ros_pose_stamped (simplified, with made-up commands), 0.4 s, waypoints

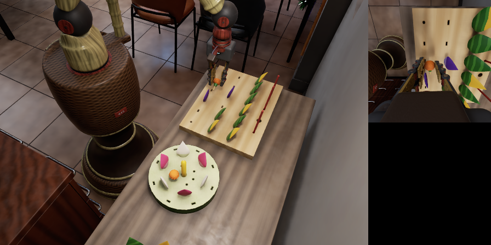R 445 332 910, 0 1 -100, 92 39 1, 29. Base. Camera 935 -266 1640, -46 39 -80, 66 75 -1
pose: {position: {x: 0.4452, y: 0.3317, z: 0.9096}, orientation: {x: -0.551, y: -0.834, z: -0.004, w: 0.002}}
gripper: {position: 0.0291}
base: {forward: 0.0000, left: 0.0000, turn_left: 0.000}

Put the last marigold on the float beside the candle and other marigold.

pose: {position: {x: 0.4604, y: 0.3280, z: 0.9701}, orientation: {x: -0.578, y: -0.816, z: -0.004, w: 0.004}}
gripper: {position: 0.0276}
base: {forward: 0.0001, left: 0.0001, turn_left: 0.000}
